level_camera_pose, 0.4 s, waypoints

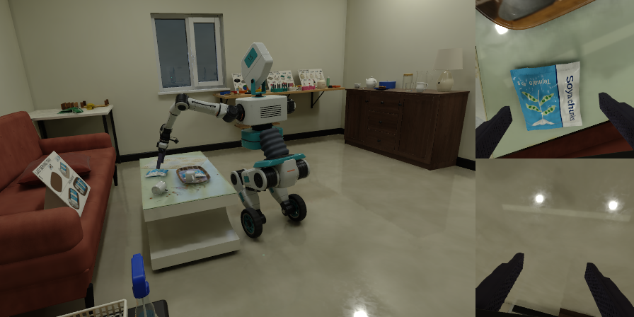R 281 547 2534, 60 80 -5, -15 17 97, 90. L -582 603 1985, -29 96 -1, 6 0 -100, 128. Base. Camera 685, -1 28 96, 100 5 0
R570637883560580495485517597090 L354651746471596499506500400128 B500500500

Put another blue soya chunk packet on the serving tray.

L349651748466594499503500400128
